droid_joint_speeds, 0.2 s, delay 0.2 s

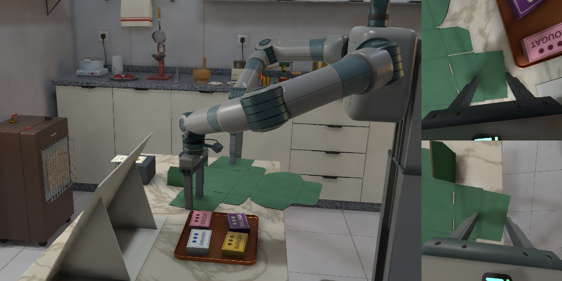R joints 87 39 -119 111 -104 59 -94, 527 -185 15, 1 7 -100, -16 -98 -7, 81. L joints 75 46 -97 95 -100 71 -139, 607 276 15, -1 -6 -100, 17 98 -6, 81. Torso joints 773. Base. Camera 341 1572 595, 16 -95 -28, -99 -17 2

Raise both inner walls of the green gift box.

[0.06, 0.02, 0.03, 0.05, 0.05, 0.05, 0.01, 0.38, 0.05, 0.03, 0.02, 0.07, 0.03, 0.06, 0.03, 0.38, 0.000, 0.000, 0.000, 0.00]
